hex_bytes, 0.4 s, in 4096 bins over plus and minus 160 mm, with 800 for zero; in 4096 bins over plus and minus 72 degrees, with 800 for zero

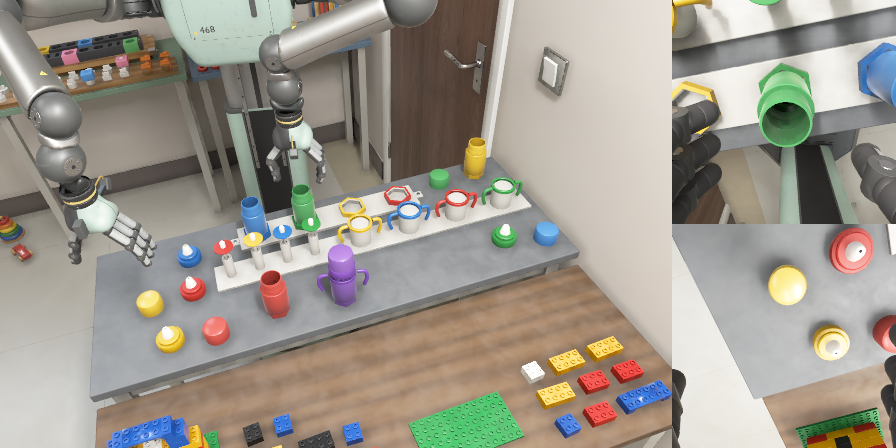R -506 720 721, 0 100 0, 100 0 4, 126, tips 0 -75 145, 23 74 147, 0 74 147, -23 74 147. L -148 762 1009, 1 100 -1, -100 1 -3, 85, tips 0 54 145, 23 -49 146, 0 -49 147, -23 -49 146. Base. Camera 933, -5 68 73, 100 7 0

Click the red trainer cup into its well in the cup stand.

8008008008008008000008008008008008008008008008008008008008017FB64C7E97FE80053A8007EC802800800800800800800800800800800800800
